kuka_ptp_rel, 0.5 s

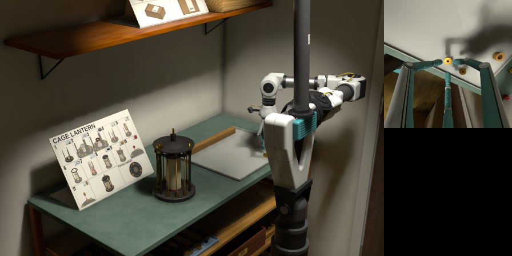R joints 123 95 -121 116 -94 88 -64, 365 -431 63, 0 0 -100, -8 -100 0, 35, tips 0 -24 199, 21 12 199, -20 12 199. Torso joints 299. Base. Camera -777 1592 1108, 57 -73 -38, -79 -61 0

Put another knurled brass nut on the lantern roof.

PTP_REL {A1 -2.69, A2 -0.05, A3 -1.86, A4 -0.26, A5 -1.57, A6 -4.64, A7 -0.04}
